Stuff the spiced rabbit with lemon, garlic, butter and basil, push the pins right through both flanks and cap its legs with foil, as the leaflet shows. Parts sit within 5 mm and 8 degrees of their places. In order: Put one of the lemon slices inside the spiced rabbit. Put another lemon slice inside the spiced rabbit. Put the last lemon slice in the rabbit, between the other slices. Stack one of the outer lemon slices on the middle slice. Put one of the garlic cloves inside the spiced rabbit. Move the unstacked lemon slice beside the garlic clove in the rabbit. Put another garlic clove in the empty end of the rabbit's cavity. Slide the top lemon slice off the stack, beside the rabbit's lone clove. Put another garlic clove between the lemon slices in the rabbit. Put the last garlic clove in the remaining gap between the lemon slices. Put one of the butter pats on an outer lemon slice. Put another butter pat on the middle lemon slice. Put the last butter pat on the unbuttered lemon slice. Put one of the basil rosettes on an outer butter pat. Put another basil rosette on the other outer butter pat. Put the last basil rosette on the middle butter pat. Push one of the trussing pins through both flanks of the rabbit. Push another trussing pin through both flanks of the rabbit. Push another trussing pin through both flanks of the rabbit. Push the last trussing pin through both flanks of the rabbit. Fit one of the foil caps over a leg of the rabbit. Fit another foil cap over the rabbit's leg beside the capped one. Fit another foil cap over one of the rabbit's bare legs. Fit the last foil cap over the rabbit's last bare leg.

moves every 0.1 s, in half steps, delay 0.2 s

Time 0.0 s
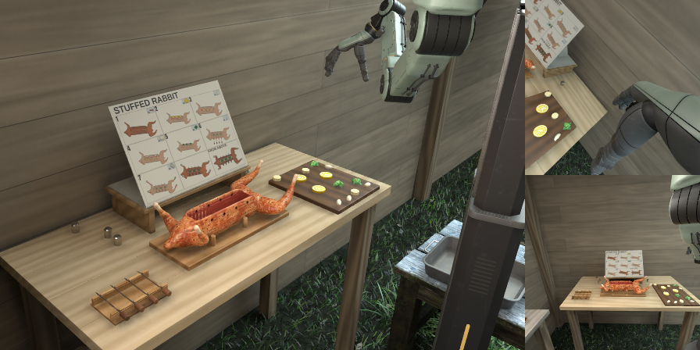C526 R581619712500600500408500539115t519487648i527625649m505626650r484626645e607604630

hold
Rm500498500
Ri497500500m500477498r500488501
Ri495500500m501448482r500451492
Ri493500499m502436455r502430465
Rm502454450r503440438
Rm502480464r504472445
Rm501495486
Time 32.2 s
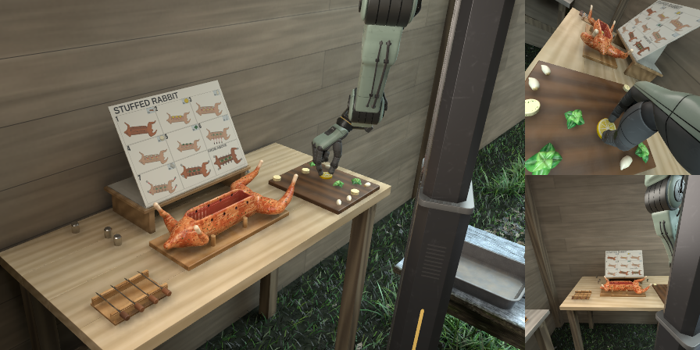C526 R566697676502600493406499467010t519535649i521575651m508552582r487548572e581616614

R501500499m500501497r500501498
R501496499r500502499
R496484496
R487468488
R474464473501498501500t500507498i501493498m500500501
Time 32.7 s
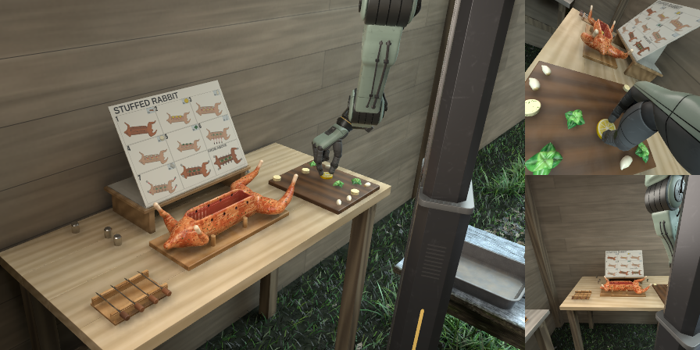C526 R566697676502600493405499467010t519535649i521574651m508553578r487550569e581617613

R459470456m500500502r500499502
R447474445501500501500t501508498m500500503
R437476435501502501500i501492498m500500502
R428474427501502501500t501509498i501491498m499500500
R425474422501500501500m500500499r500501499
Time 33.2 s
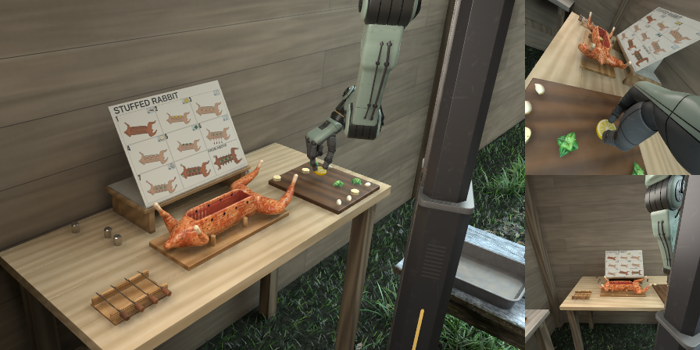C526 R556688666501600495406500467010t519535649i521574651m509553580r487550571e575627596

R424474420501498501500m500500498
R424474420501494501500
R424472420500492503500r500500499
R425474419502488504500
R427474420502484504500
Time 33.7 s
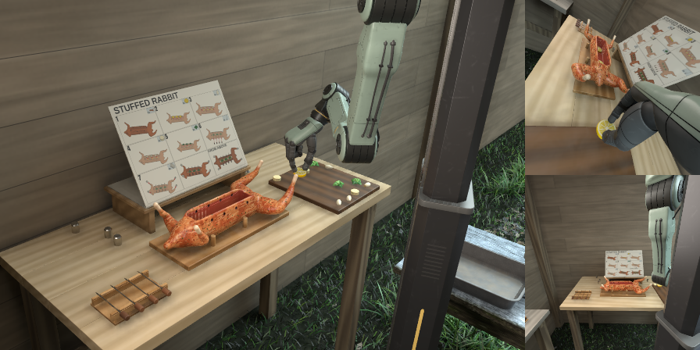C526 R535681645502600498406501465010t519535649i521573651m508553579r487551570e570633575

R427476420502484504500
R425478419500482503500
R425482419500480503500
R425484419500480503500
R425488419500480503500
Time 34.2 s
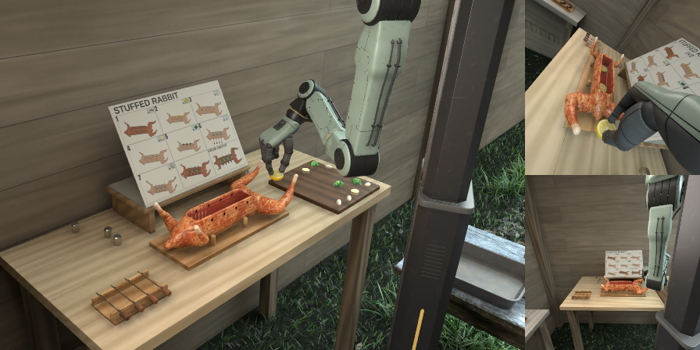C526 R515674623500600501413501451009t519535649i521573651m508553578r487551569e569635563

R425492416500480503500
R425496416499482504500
R424500417499482504500
R427506420502480504500
R431508424502480504500
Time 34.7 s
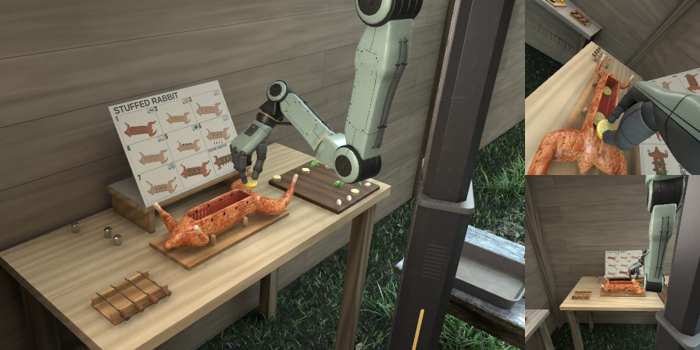C526 R494672600499600502423501436009t519535649i521573651m508553578r487551569e568636559

R444508439500484506500
R459506456500488506500
R478504477499492504500
R493500493
Rt501508498i501492497
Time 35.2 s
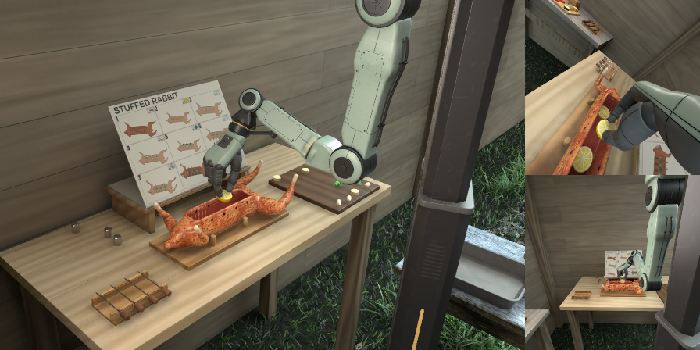C526 R479674584497600504434501425009t519535649i521573651m508553578r487551569e565635559

R500500500t501507499i501494498m500500501r500500501
R500502500m500500502r500499502
R500518500
R500534500m500500502r500499502
R500544500
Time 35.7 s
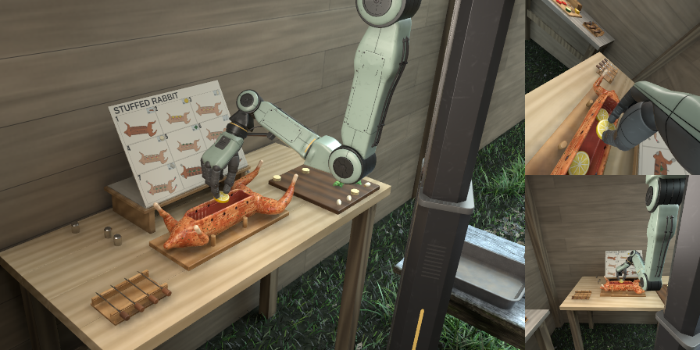C526 R479674583496600503434500425010t519535649i521573651m508553580r487550571e566635559

R500546500
R500542500
R500536500
R500526500
R500518500m500499501r500500501
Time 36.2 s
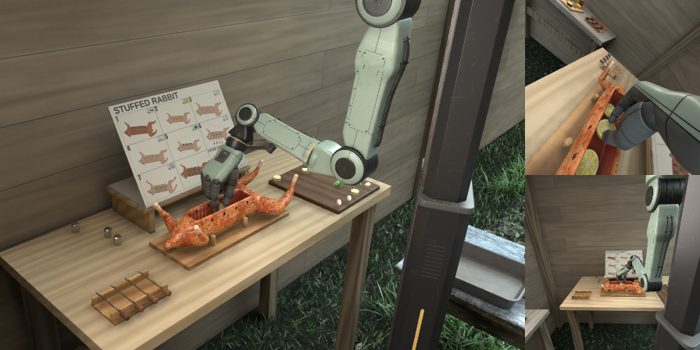C526 R479686583496600503434500425010t519535650i521574651m508553581r487549572e567635558

R500510500t500505499i500496499m500500502r500500502
Rt500501499i500501499m500500503r500499505
Rt500499499i499505499m499501505r500499506
Rt500498499i499505499r500499505
Ri499505500
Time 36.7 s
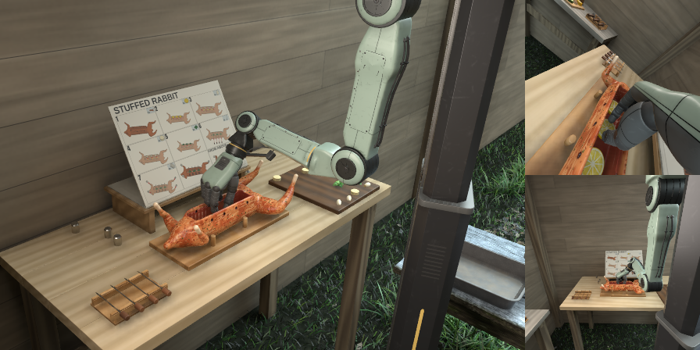C526 R479689583496600503434500425010t519535649i521574650m508553584r487549576e567635558

Ri500502500m500500502
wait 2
Rm500499501
Rm500499501
Rt500499500i499501500
R507488507
R516476518
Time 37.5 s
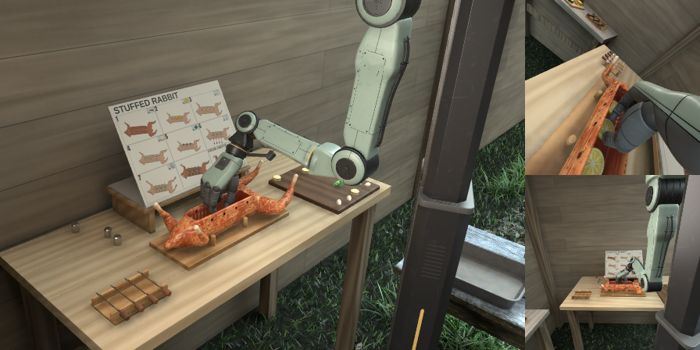C526 R479689583496600503434500425014t519533648i521579650m508553589r487548580e567635558

R532482536499500499500
R545496551
R541508550499500499500
R529516536
R516522518500500497500
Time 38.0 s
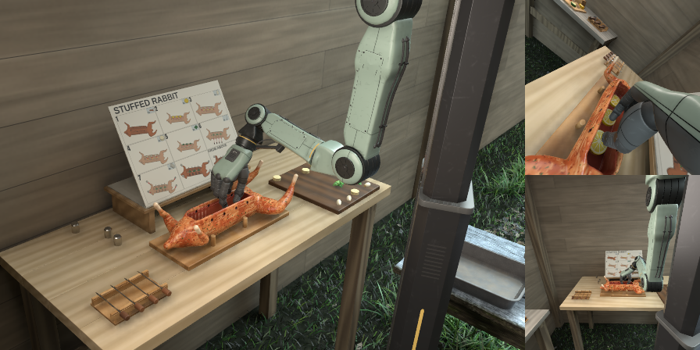C526 R488687593496600502434499425015t519532648i520580650m508553589r487548580e568635559

R506522505
R500514500
hold
hold
hold
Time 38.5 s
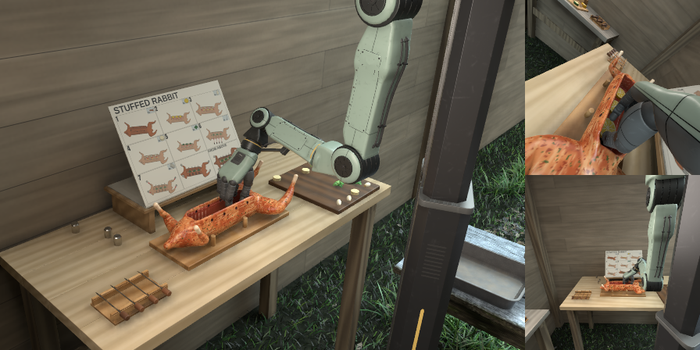C526 R490691596497600502434500425014t519533648i520580650m508553589r487548580e567635559

Rt500503501i500496501
hold
Rt501504500i501495500
Rt500506499i501492499
Rt500501499i501491499
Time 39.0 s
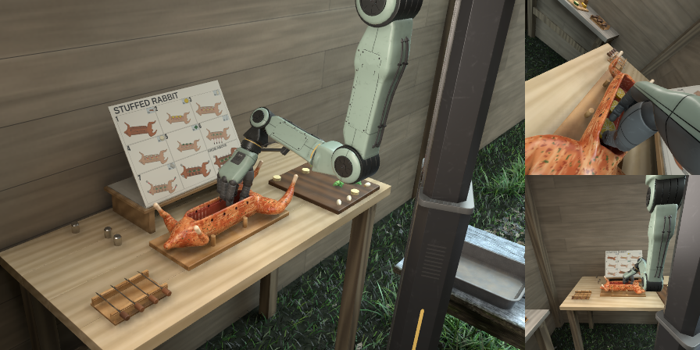C526 R490690596497600502434499425011t519535649i520578651m508552589r487548580e567635559

Ri500498500
Rt501505499i501495498m500500499r500500499
Rt501509498i501493497m500500496r500500496
hold
Rm500500496r500500496
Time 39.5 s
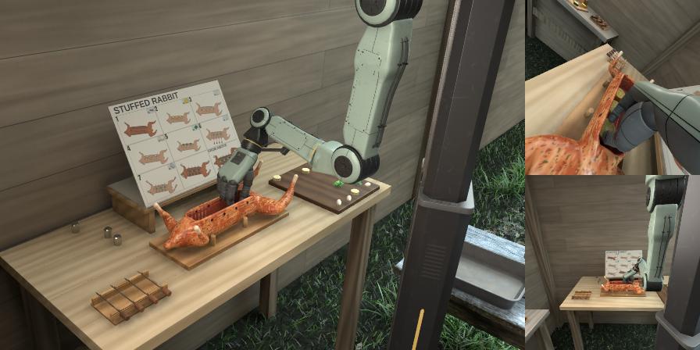C526 R490690596497600502434499425010t519535649i521575650m508553588r487548578e567635559

Rm500500496r500500497
Rm500500496r500500497
Rm500500496r500500497
R500502500
Rm500500497r500501498
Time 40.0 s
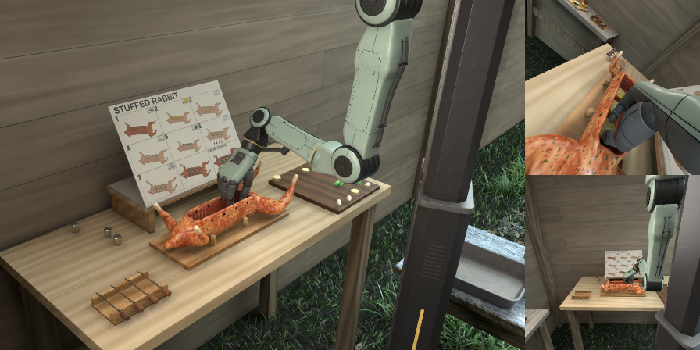C526 R490690596497600502434499425010t519535649i521575650m508553581r487548573e567635559

R500500500
R500496500
R499488499m500501499r500502499
R497480497
R484480482
